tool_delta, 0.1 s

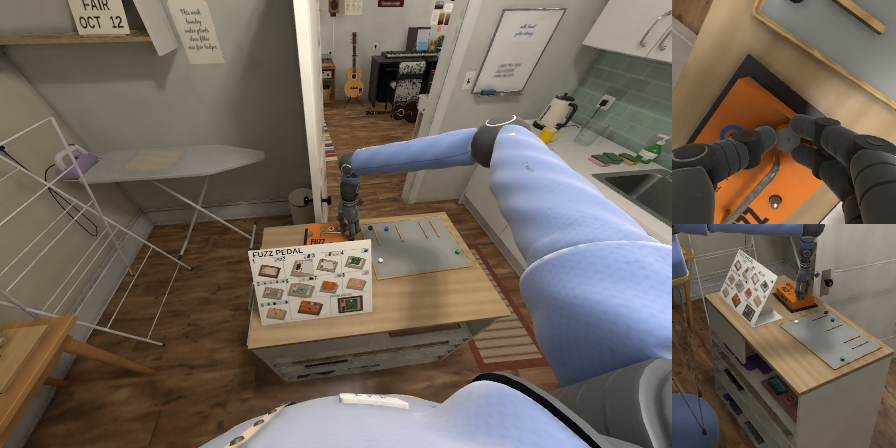R 51 792 695, 0 100 0, 59 0 -81, 12, tips 0 -19 175, 15 14 176, -15 18 177. Base. Camera 873, 0 73 68, 100 0 0

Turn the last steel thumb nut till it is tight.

R500501501500500527488t500519491i500490495m500483494
